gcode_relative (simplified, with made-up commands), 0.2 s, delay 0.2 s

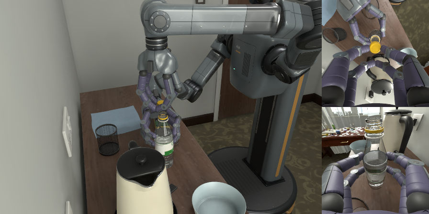R 626 315 116, 9 95 -29, 100 -10 0, 53, tips 22 -36 175, 22 36 175, -22 38 176, -22 -38 176. L 645 341 262, 0 0 -100, -77 64 0, 25, tips 22 21 176, 22 -23 176, -22 -7 171, -22 7 171. Camera 831 1007 640, -24 -84 -49, -96 29 -3

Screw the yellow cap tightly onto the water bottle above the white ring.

T1 G91 G1 X0.0 Y0.0 Z0.0 A0.0 B0.0 C0.0 S37.6
T2 G91 G1 X-1.0 Y-0.3 Z-10.4 A-0.2 B0.4 C0.0 S10.1
